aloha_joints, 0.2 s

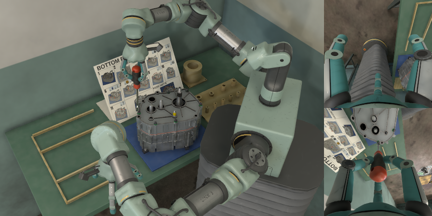R joints 117 17 -94 77 -109 123 106, 523 -69 388, 0 0 -100, -4 100 0, 27, tips 0 -20 146, 19 11 146, -20 11 146. L joints 117 67 -97 111 -120 128 -11, 409 369 312, 0 0 -100, 98 -19 0, 142, tips 0 82 146, 71 -41 147, -71 -41 147. Torso joints 351. Base. Camera 53 927 1295, 24 -67 -70, -94 -35 0
[2.039, 1.168, -1.689, 1.945, -2.087, 2.238, -0.197, 1.00, 0.000, 0.082, 0.146, 0.071, -0.041, 0.147, -0.071, -0.041, 0.147, 2.046, 0.299, -1.647, 1.342, -1.895, 2.149, 1.849, 0.19, 0.000, -0.020, 0.146, 0.019, 0.011, 0.146, -0.020, 0.011, 0.146, 0.351, 0.000, 0.000, 0.000]

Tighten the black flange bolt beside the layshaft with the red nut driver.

[2.038, 1.168, -1.689, 1.945, -2.087, 2.238, -0.196, 1.00, 0.000, 0.082, 0.147, 0.071, -0.041, 0.147, -0.071, -0.041, 0.147, 2.043, 0.305, -1.644, 1.354, -1.896, 2.146, 1.856, 0.08, -0.001, -0.015, 0.144, 0.003, 0.008, 0.140, -0.002, 0.005, 0.137, 0.351, 0.000, 0.000, 0.000]
